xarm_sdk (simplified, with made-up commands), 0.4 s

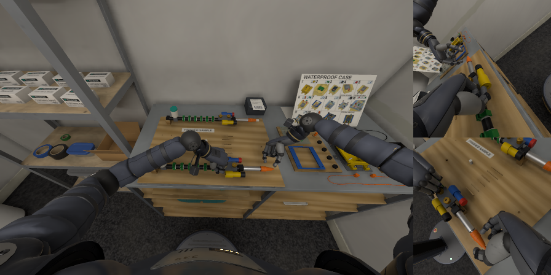R 444 -271 90, -70 22 -68, 69 47 -55, 19, tips 14 23 124, 15 71 125, 7 43 73, -10 41 65, -21 40 59. L 418 -41 61, 4 -2 -100, 0 100 -2, 0, tips 35 -65 102, 21 -42 64, 5 -40 64, -10 -37 59, -22 -37 55. Base. Head 2 50. Camera 125 4 630, 64 2 -77, 3 -100 0
right.set_servo_cartesian([443.9, -270.6, 89.8, -141.2, -28.7, 103.4])
right.set_gripper_position(171)
right.move_thumb(14.2, 22.8, 123.8)
right.move_index(14.9, 71.0, 125.2)
right.move_middle(6.6, 43.2, 73.3)
right.move_ring(-10.2, 41.2, 64.8)
right.move_little(-21.4, 39.6, 58.8)
left.set_servo_cartesian([417.6, -41.0, 60.9, -178.7, 2.2, -180.0])
left.set_gripper_position(0)
left.move_thumb(34.8, -64.7, 102.2)
left.move_index(20.6, -42.2, 63.8)
left.move_middle(5.5, -39.7, 64.0)
left.move_ring(-9.6, -37.4, 58.6)
left.move_little(-21.9, -37.4, 54.6)
base.move(0.0, 0.0, 0.0)
head.move(1.6, 50.0)

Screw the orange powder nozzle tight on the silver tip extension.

right.set_servo_cartesian([433.8, -266.5, 90.1, -160.2, -24.7, 133.3])
right.set_gripper_position(170)
right.move_thumb(14.4, 23.2, 123.8)
right.move_index(14.8, 70.2, 125.2)
right.move_middle(6.5, 43.1, 73.3)
right.move_ring(-10.3, 40.1, 65.7)
right.move_little(-21.0, 39.7, 58.9)
left.set_servo_cartesian([417.1, -41.4, 51.6, -180.1, 1.4, -180.1])
left.move_thumb(34.7, -65.6, 102.2)
left.move_index(20.7, -42.4, 63.4)
left.move_middle(5.5, -42.7, 67.1)
left.move_ring(-9.6, -37.4, 58.5)
left.move_little(-21.3, -37.7, 54.7)
head.move(1.7, 50.0)
